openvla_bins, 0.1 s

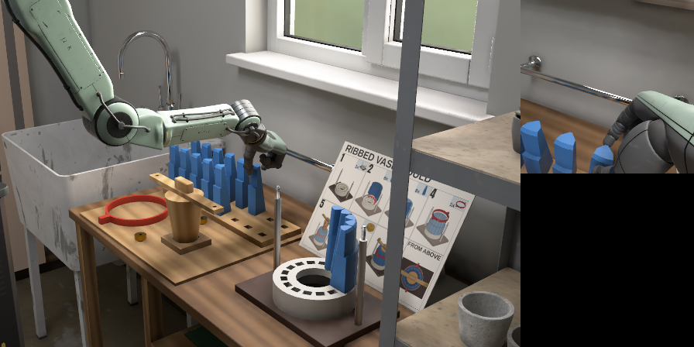R -7 -17 1885, -23 71 66, 79 -26 55, 17, tips 19 31 148, 20 82 150, 8 53 89, -14 49 80. Camera 814, 0 -94 -35

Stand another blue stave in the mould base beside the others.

128 130 128 128 128 128 28 128 129 128 128 127 128 128 128 128 128 128 128
